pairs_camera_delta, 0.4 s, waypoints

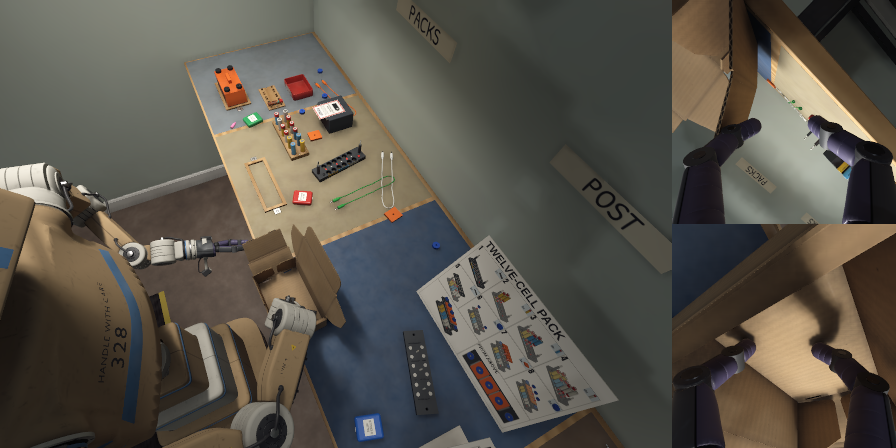R -119 260 1001, 2 21 98, -99 -12 4, 54, tips 0 -36 147, 0 35 146. L -284 64 1060, 91 -8 40, -41 -14 90, 45, tips 0 31 146, 0 -30 146. Base. Camera 1869, 3 -50 -86

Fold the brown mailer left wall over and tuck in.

R: position x=-2 y=+7 z=+9 rotation rx=-0.4 ry=-0.3 rz=+0.1 grip=+14 thumb thumb_x=+0 thumb_y=-2 thumb_z=+1 index index_x=+0 index_y=+11 index_z=+3 | L: position x=+31 y=+16 z=-42 rotation rx=-4.5 ry=-2.6 rz=+4.4 grip=+2 index index_x=+0 index_y=-3 index_z=+0 | base forward=+0 left=+0 turn_left=+0.0
